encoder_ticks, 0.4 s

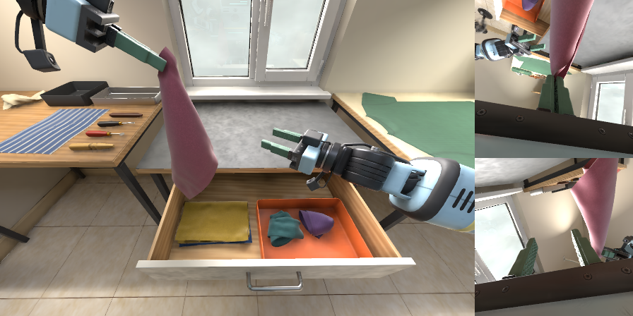R joints 104 57 -76 119 26 -8 52, 582 -92 364, 58 81 -6, -81 58 0, 55. L joints 153 49 -89 91 -48 63 152, 574 145 542, 25 -76 -60, 95 32 -1, 3. Torso joints 259. Base. Head 0 43. Camera 241 0 611, 73 0 -68, 0 -100 0
3234,2691,1184,3401,2346,1954,2634,55,3786,2610,1034,3084,1507,2761,3782,3,259,0,0,2048,2047,2537

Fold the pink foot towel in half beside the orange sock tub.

3234,2691,1184,3401,2346,1954,2634,55,3786,2611,1034,3085,1508,2760,3784,0,259,0,0,2048,2048,2538
